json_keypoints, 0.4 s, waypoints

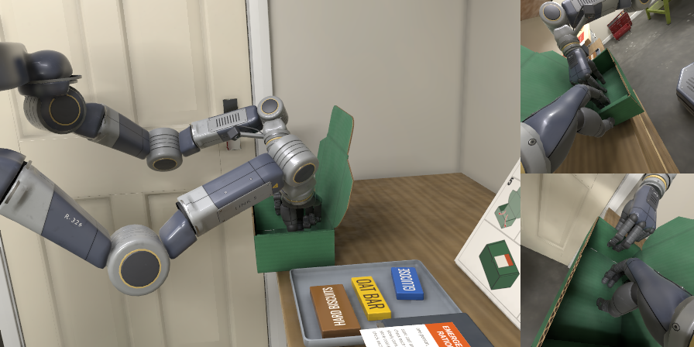R 565 68 839, 2 4 -100, 18 98 4, 29, tips 16 25 125, 24 69 125, 6 69 125, -10 40 66, -21 39 59. L 548 202 868, 1 -10 -99, -8 99 -10, 16, tips 16 -40 123, 24 -70 125, 7 -71 124, -10 -41 59, -22 -41 53. Base. Camera 472 -860 1247, 3 96 -27, 100 -5 -6
{"right": {"points": [563.1, 63.4, 958.7, 560.9, 44.2, 837.7, 569.8, 92.4, 839.8], "thumb": [15.8, 24.5, 124.6], "index": [23.6, 68.6, 125.2], "middle": [6.4, 68.6, 125.1], "ring": [-9.7, 39.9, 65.7], "little": [-21.0, 39.1, 59.5]}, "left": {"points": [547.0, 214.6, 986.9, 547.0, 220.1, 865.7, 549.8, 184.8, 869.3], "thumb": [15.5, -39.8, 123.5], "index": [24.0, -69.6, 124.6], "middle": [6.5, -71.3, 124.4], "ring": [-10.0, -41.5, 59.1], "little": [-21.5, -40.6, 53.3]}, "base": [0.0, 0.0, 0.000]}

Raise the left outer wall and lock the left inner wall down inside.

{"right": {"points": [562.7, 61.4, 937.1, 559.5, 43.0, 815.9, 568.4, 92.5, 818.6], "thumb": [12.0, 22.5, 125.5], "index": [24.4, 68.3, 125.2], "middle": [6.9, 69.0, 125.1], "ring": [-9.7, 39.9, 65.8], "little": [-20.8, 39.1, 59.5]}, "left": {"points": [548.3, 226.4, 988.9, 550.0, 211.6, 869.4, 551.4, 191.9, 873.6], "thumb": [18.4, -65.9, 111.5], "index": [22.0, -57.0, 121.6], "middle": [5.4, -62.7, 121.4], "ring": [-10.0, -42.1, 58.5], "little": [-21.5, -41.0, 52.4]}}
